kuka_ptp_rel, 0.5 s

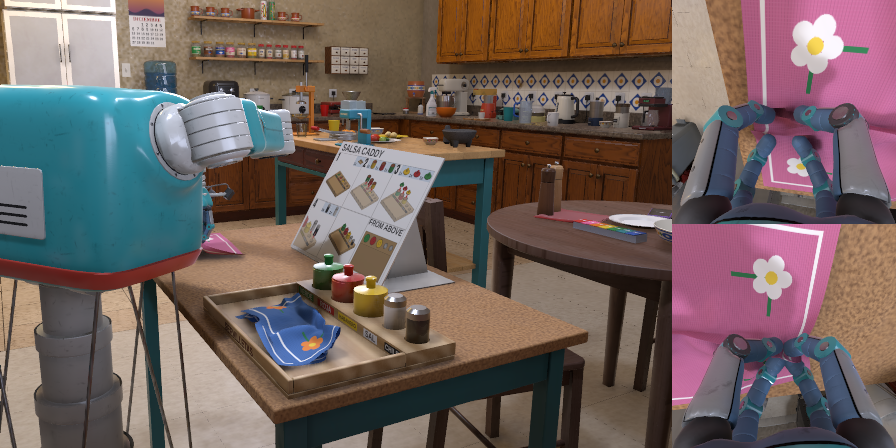R joints 91 8 -83 67 -86 87 69, 428 48 822, -10 -11 -99, -99 -12 11, 6, tips 0 -11 121, 9 0 120, 0 9 120, -6 0 119. L joints 83 40 -87 78 -97 76 -26, 549 195 794, 8 12 -99, 13 -98 -11, 28, tips 0 21 122, 20 0 122, 0 -20 121, -20 0 121. Torso joints 379. Base. Camera -763 -839 1183, 89 39 -21, 41 -91 1

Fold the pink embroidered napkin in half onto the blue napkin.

R: GRIP(0.0)
L: GRIP(23.4)
L: SET_thumb({thumb_x 0.0, thumb_y -1.4, thumb_z -0.4})
L: SET_index({index_x -2.0, index_y 0.0, index_z 0.0})
L: SET_middle({middle_x 0.0, middle_y 1.7, middle_z 0.0})
L: SET_ring({ring_x 1.6, ring_y 0.0, ring_z 0.0})
